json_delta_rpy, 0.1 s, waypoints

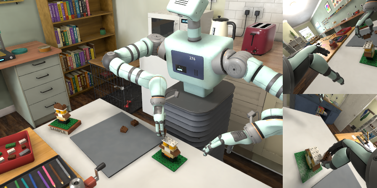R 444 105 143, -8 14 -99, 88 47 0, 27, tips 13 18 105, 18 58 105, 3 58 106. L 465 356 200, 10 -39 -91, -82 48 -30, 81, tips 13 10 103, 18 -89 104, 3 -90 105. Base. Camera 1036 581 739, -62 -62 -48, -69 72 -5

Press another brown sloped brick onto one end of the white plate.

{"right": {"position": {"x": -1.6, "y": 7.0, "z": 0.3}, "rotation": {"roll": -0.1, "pitch": 0.1, "yaw": -4.0}, "grip": 0.15, "thumb": {"thumb_x": -0.1, "thumb_y": 10.5, "thumb_z": -1.8}, "index": {"index_x": -0.2, "index_y": -7.6, "index_z": -1.9}, "middle": {"middle_x": 0.1, "middle_y": -4.5, "middle_z": -1.2}}, "left": {"position": {"x": -0.7, "y": 0.5, "z": -0.1}, "rotation": {"roll": 0.0, "pitch": 0.4, "yaw": 0.1}, "thumb": {"thumb_x": 0.0, "thumb_y": -0.1, "thumb_z": 0.0}, "index": {"index_x": 0.0, "index_y": 0.1, "index_z": 0.0}, "middle": {"middle_x": 0.0, "middle_y": 0.1, "middle_z": 0.0}}, "base": {"forward": 0.5, "left": 1.0, "turn_left": 0.0}}
